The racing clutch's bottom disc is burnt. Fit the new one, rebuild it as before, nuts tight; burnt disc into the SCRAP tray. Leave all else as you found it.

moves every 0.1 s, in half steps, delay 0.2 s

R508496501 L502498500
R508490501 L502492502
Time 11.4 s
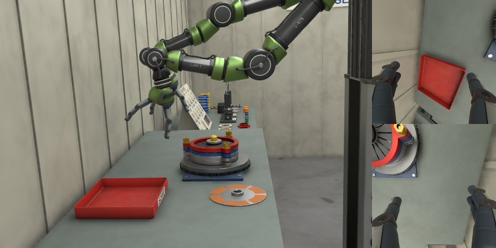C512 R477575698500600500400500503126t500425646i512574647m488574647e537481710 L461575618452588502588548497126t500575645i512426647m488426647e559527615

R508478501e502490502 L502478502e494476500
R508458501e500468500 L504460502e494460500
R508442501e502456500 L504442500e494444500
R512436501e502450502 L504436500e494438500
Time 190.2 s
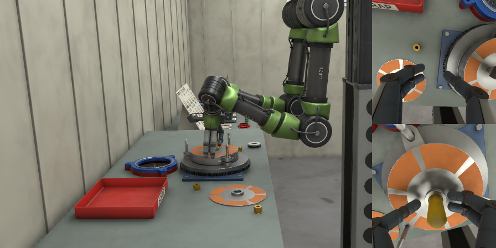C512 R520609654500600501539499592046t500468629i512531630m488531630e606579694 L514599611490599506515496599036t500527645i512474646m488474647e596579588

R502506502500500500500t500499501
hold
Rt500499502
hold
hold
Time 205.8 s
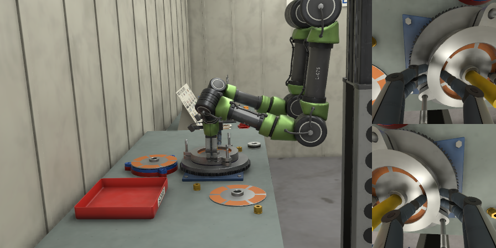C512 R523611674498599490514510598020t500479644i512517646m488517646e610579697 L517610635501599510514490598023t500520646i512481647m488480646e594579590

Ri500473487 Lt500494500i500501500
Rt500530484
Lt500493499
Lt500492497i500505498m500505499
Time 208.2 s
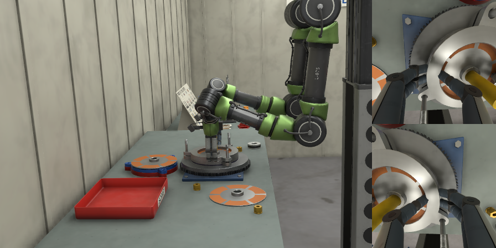C512 R523610674499600491514509599017t500481643i512515646m488514645e610579697 L517610635501600509514490599016t500516644i512482646m488482646e594579590

R504432496518500499500 L504436502484500503500
R502430496514500499500 L502432502484500503500t500468482m500527487
R502432496510500499500 L502432502486500503500
R504434496 L504430502490500503500
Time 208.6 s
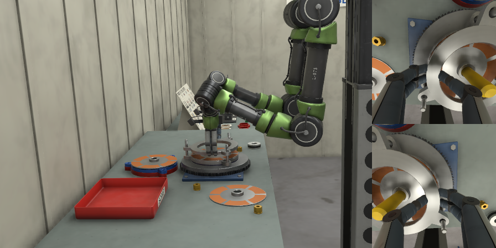C512 R523604674500600497514503599016t500481643i512515646m488515645e607579697 L517605635501600504514496599016t500515644i512482646m488482646e592579591

R504438498 L504436500
R502448498 L502446500
R500454500 L500452500
R484462501 L488460501t500470483i500529485m500528486
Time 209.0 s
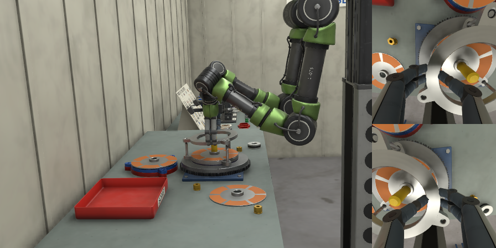C512 R523594674500600503515497599016t500482643i512515647m488515646e602578696 L517594635499600497514503599016t500515644i512482647m488482646e587578593

R460472505 L468468505
R425482512 L435480509
R397490516 L405488516
R377494520 L381494517
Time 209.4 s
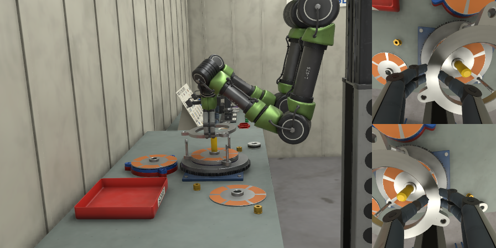C512 R521588674500600503515497599016t500482643i512515647m488515646e597577695 L516588636499600497514503599016t500514644i512481647m488481646e582577595

R367494520 L369494520
R363492521 L363492521
R361490521 L361492521
R361490521 L361492519
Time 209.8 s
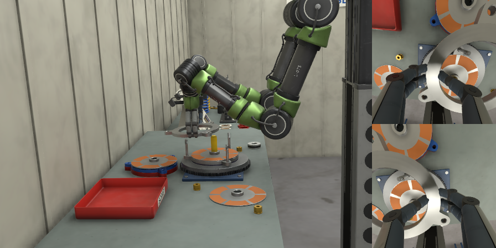C512 R502588677501600503514497599016t500482643i512515647m488515646e581572696 L498588638500600497514503599016t500515644i512481647m488482646e568573599

R363494521i500473486m500473486 L361494521
R371512518 L365508519
R385536517 L377530518
R421570512 L413566513
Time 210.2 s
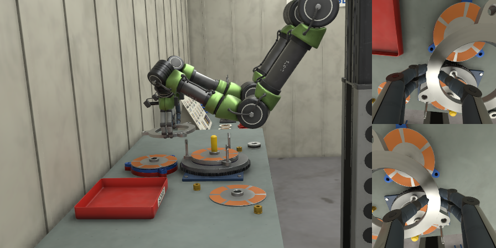C512 R480588680501600503514497599016t500482643i512515647m488515646e563562697 L475588642500600497514503599016t500515644i512481647m488482646e550563603

R456596507 L450594508t500471484m500529485
R486604503 L482604503
R500594500 L496596500
R506572500 L502574500
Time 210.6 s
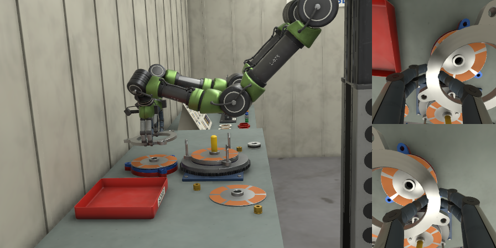C512 R464597682501600503514497599016t500482643i512515647m488515646e552554697 L458597644501600497514503599016t500515644i512482647m488482646e539554605

R506550500498500502500 L504554498502500502500
R504534502496500502500 L502536498506500502500
R504524502492500503500 L504526496508500499500
R504520504490500503500 L504520496510500499500
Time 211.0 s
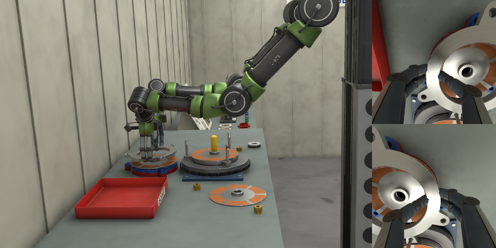C512 R463611682500600503515497599016t500482643i512515647m488515646e553554698 L458611644500600497514503599016t500515644i512482647m488482646e539554605

R504516504490500503500 L504516496510500499500
L504510496
R506502502
hold
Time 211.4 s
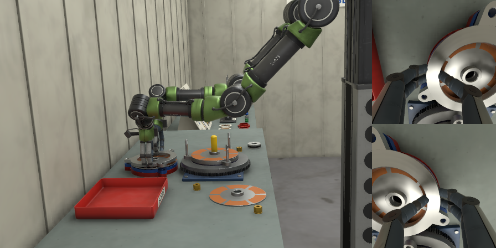C512 R463616683499600498515502599016t500482643i512515646m488515646e553555699 L458616644500600502514498599016t500515644i512482646m488482646e539554604

hold
R504498502
hold
R504504502t500523490i500480491m500480491 L504504498t500477489i500522490m500522490
Rt500508497i500493497m500493497 Lt500492497i500508497m500508497
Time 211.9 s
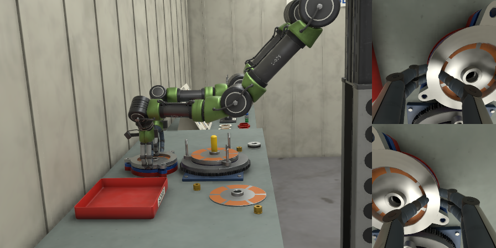C512 R463617683498600497515503599016t500482643i512515646m488515646e554555699 L458616644500600504514496599016t500515644i512483646m488482646e539554603

Rt500499500i500501500m500501500 Lt500501500i500499500m500499500
Rt500498500i500502500m500502500 Lt500502500i500498500m500498500
Rt500497500i500503500m500503500 Lt500503500i500497500m500497500
R504504500500500498500t500496500i500504500m500504500 Lt500504500i500496500m500496500
Rt500492501i500508500m500508500 Lt500509501i500494500m500494500
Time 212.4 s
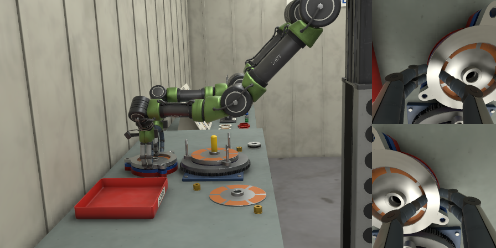C512 R463617683498600497515504599020t500480643i512517646m488517646e553554699 L458616644500600504514496599020t500517644i512481646m488480646e539554603

R504502500t500490502 Lt500511501m500496500
Rt500489503 Lt500511501m500497500
Rt500490503m500503500 Lt500509501
R506500500t500492502i500501500 L504500500t500507501
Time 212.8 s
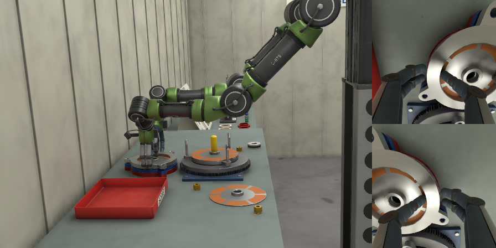C512 R463617683499600496515504599032t500475643i512523646m488523646e553554699 L457616644500600504514496599031t500523644i512475646m488475646e539554603

R506486500t500494502i500501500 L504482500
R506468500 L504462496t500503501
R504450500t500501500 L500448476t500498501
R504444500t500507499 L499446456t500495500
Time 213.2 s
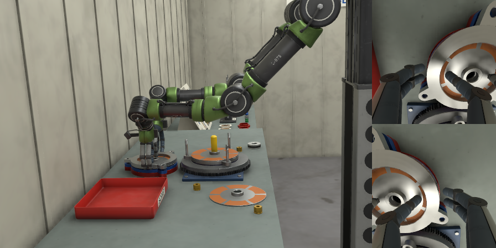C512 R463616683499600496515504599043t500466646i512525646m488526646e553554699 L457616644500600504514496599041t500532645i512474646m488474646e539554603

R504458500t500508499 L495460440
R504476498 L495478438
Rt500503500 L496492452
Lt500499500
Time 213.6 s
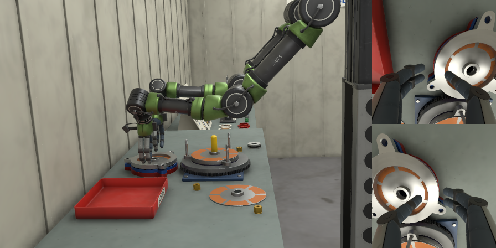C512 R463609683499600497515504599040t500470646i512526646m488526646e554555699 L457608638500600504514496599038t500529646i512474646m488474646e539555601

L501498488
hold
hold
hold
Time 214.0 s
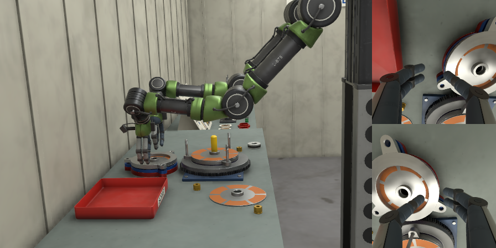C512 R463608683499600497515503599037t500472646i512526646m488526646e553555699 L456608632500600504514496599037t500527645i512474646m488474646e539555598

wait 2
Rt500498501i500502501m500502501
Rt500486503i500514503m500514503
Rt500473504i500530504m500530504
Rt500464501i500537501m500537501
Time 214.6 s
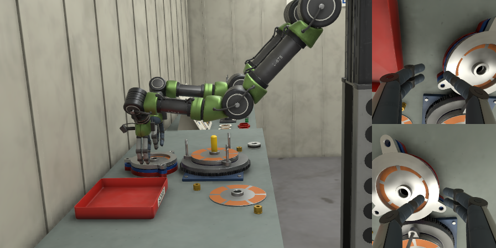C512 R463608683499600497515503599037t500472646i512526647m488526647e553555699 L456608632500600503514497599036t500527645i512474646m488474646e539555598

Rt500468497i500534497m500534497
Rt500477496i500522496m500522496
Rt500488497m500511497
hold
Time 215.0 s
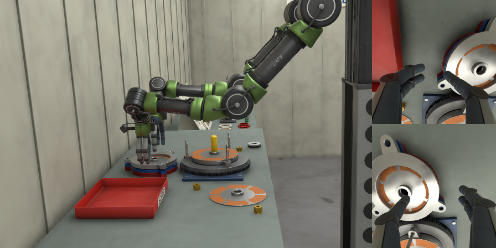C512 R463608683499600497515503599109t500437649i512563650m488563650e553555699 L456608632500600503514497599036t500527645i512474646m488474646e539555598

hold
R504476500t500508500i500492500m500492500 L514480497
R504454500500502500500t500512500i500488500m500488500 L529466490
R508434497t500510499i500490499m500489499 L561466479
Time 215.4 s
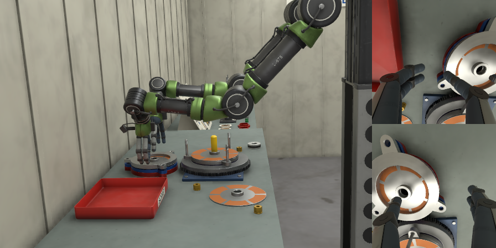C512 R463608683499600497515503599126t500425646i512573647m488574647e553555699 L456608632500600503514497599036t500527645i512474646m488474646e539555598

R516428495500504500500t500509499i500491499m500490499 L590476467
R527430488500506500500t500510499i500490499m500489499 L613490459
R539438483500506500500t500511500i500489500m500488500 L623496456
R550450476502506500500t500511500i500488500m500487500 L627498454
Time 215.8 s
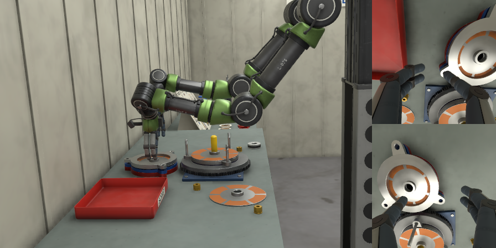C512 R464598682499600497516504599103t500439646i512559647m488558647e554555699 L465603629500600504514497599036t500527645i512474646m488474646e546561597

R558462471502506500500t500512498i500488497m500487495 L627498454
R564476467502506498500t500512494i500488493m500488491 L627498454
R568486467500506498500t500512488i500487487m500487485 L627500456
R570492466500506500500t500511489i500491491m500494493 L625500456
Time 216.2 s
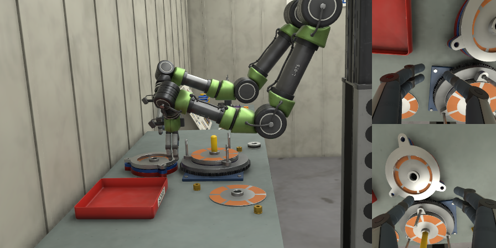C512 R472590679499600497520503598072t500454645i512544645m488542644e559559697 L485603622500600504514496599036t500527645i512474646m488474646e563571593

R570496466500506500500t500509498i500495499m500496500 L621500458500500500500
R570498466500506500500t500502497i500499497m500499497 L607498461502500504500
R569500464500506498500t500503498i500498498m500497498 L590500469503500508500
R569500464500506498500t500513493i500490495m500490495 L561500479503500508500
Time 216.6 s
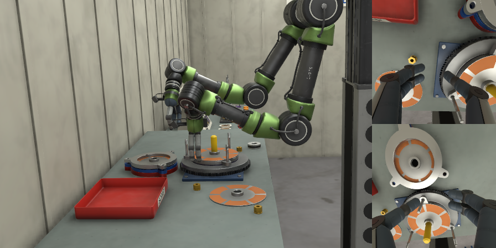C512 R483589673499600498523503597049t500467635i512533637m488533636e567565695 L505603615499600504514496599036t500527645i512474646m488474646e581577589

R569500464500506500500t500500496i500500496m500500498
R569500464502506500500t500502499i500498499m500499499
R570500466502506500500t500494499i500503498m500504499
R570498466502506498500i500502499
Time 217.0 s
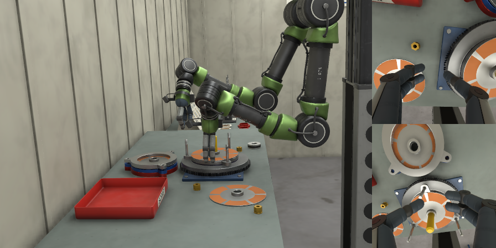C512 R494589667499600498526502596039t500472630i512528631m488528631e576570693 L514603611495600505514495599036t500527645i512474646m488474646e594579588

R572498466500506498500
R571502464500506500500
R570506466500506500500
R568516467500506500500
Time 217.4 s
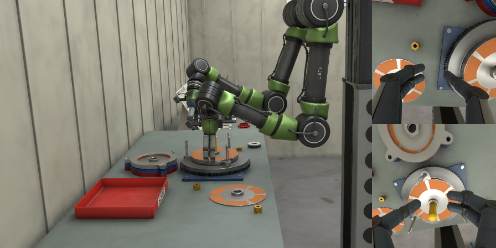C512 R504589662499600499530501596045t500468629i512531630m488530630e585573692 L514603611496600505514495599036t500527645i512474646m488474646e595579588

R564526469500506498500
R554540474500506498500
R544552478500506500500
R531564486500506500500
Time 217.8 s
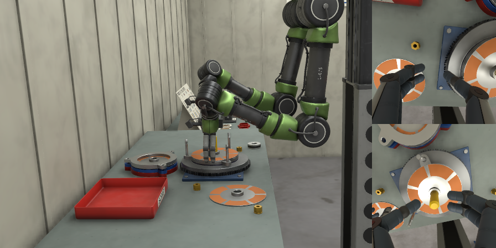C512 R515592657499600499533501594046t500468629i512531630m488531630e594576692 L514603611496600505514495599036t500527645i512474646m488474646e595579588

R521570490500506500500
R514572495502506500500
R508570497502506500500
R504558500500506500500
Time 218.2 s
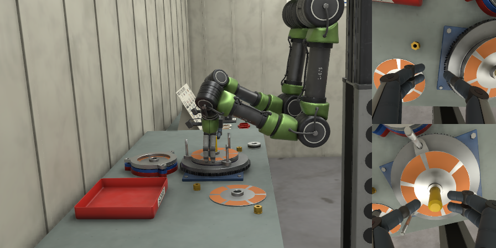C512 R520602654500600499536501593046t500468629i512531630m488531630e603578693 L514603611496600505514495599036t500527645i512474646m488474646e595579588

R502546500
R502536500
R502528500500502502500
hold
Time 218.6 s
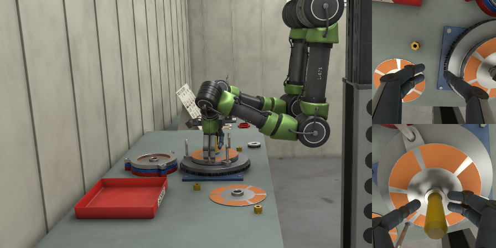C512 R520612654500600500539500592046t500468629i512531630m488531630e607579694 L514603611496600505514495599036t500527645i512474646m488474646e595579588

hold
R502506502
Rt500499501
hold
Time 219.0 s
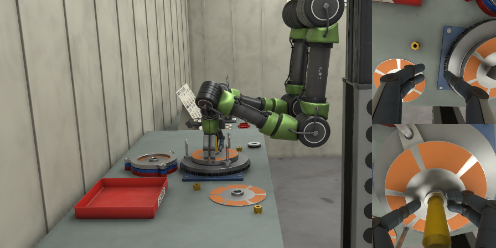C512 R520614654499600499539501592045t500469629i512531630m488531630e608579694 L514603611496600505514495599036t500527645i512474646m488474646e595579588

hold
Rt500504501i500495500m500495500
hold
Rt500504501
R502506504502500498500t500504500i500500501m500495500
Rt500505500m500501500
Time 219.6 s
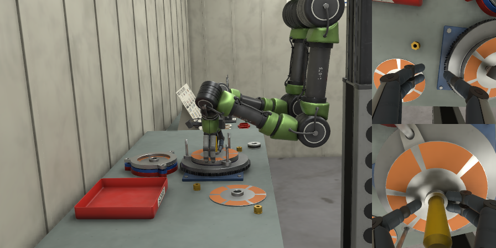C512 R520614653499600499539501592040t500470629i512528630m488527630e608579694 L514603611496600505514495599036t500527645i512474646m488474646e595579588

Rm500501500
Rt500504501i500501500
Rt500504501
Rt500504501
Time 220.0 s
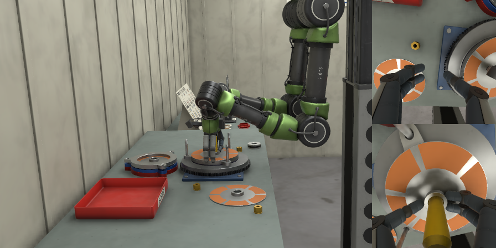C512 R520614654499600499539501592036t500475629i512528630m488527630e608579694 L514603611496600505514495599036t500527645i512474646m488474646e595579588

Rt500504501
R504506504t500503499i500496499m500496499
Rt500512493i500489496m500489496
Rt500519488i500483493m500482493
Rt500520486i500483492m500482492
R504500504t500521487i500482493m500481492
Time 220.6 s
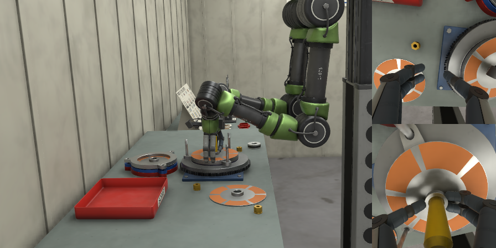C512 R520614654499600499539501592031t500478628i512527630m488526630e607579694 L514603611496600505514495599036t500527645i512474646m488474646e595579588

R504492504t500520487
R504484504502500500500
R504474502506500498500t500520488
R504464502508500497500
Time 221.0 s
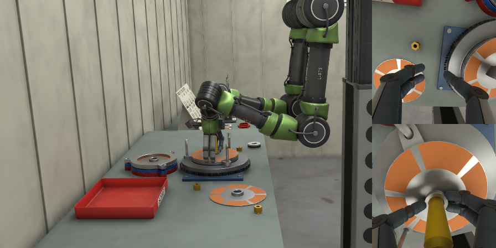C512 R520614654500600500539499592030t500479627i512527630m488526630e607579694 L514603611496600505514495599036t500527645i512474646m488474646e595579588

R504456502
R504450502504500500500
R504442502
R504438502
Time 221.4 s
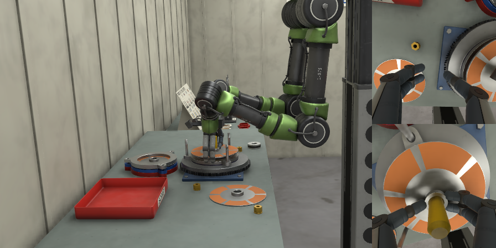C512 R520610654502600504539496592030t500479627i512526631m488526631e605579693 L514603611496600505514495599036t500527645i512474646m488474646e595579588

R504438504
R504440504i500482490m500481490
R504442504
R504446502
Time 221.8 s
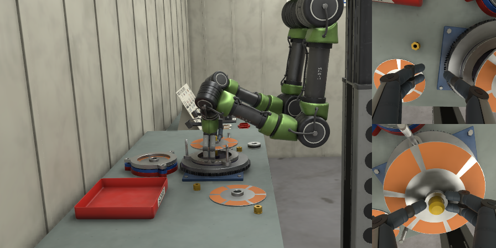C512 R520602654502600505539495592030t500479627i512526631m488526631e603578692 L514603611496600505514495599036t500527645i512474646m488474646e595579588

R504448502
R502452502
R498454502
R482464503t500519489
